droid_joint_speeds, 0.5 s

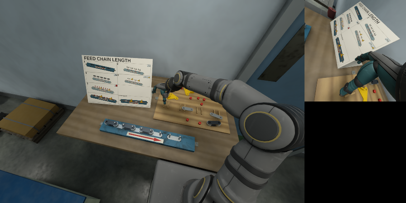R joints 26 24 56 104 2 29 -26, 468 242 994, -8 8 -99, 66 75 1, 81, tips 12 -10 103, 20 89 104, 5 89 106. Torso joints 537. Base. Head 13 50. Camera 14 176 1504, 62 14 -77, 23 -97 0

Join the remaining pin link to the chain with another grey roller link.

[-0.68, 0.36, -0.81, -0.71, -0.32, 0.04, 0.95, 0.01, 0.000, 0.000, 0.000, 0.000, 0.000, 0.000, 0.000, 0.000, 0.000, 0.000, 0.000, 0.000, 0.000, 0.00, 0.00]
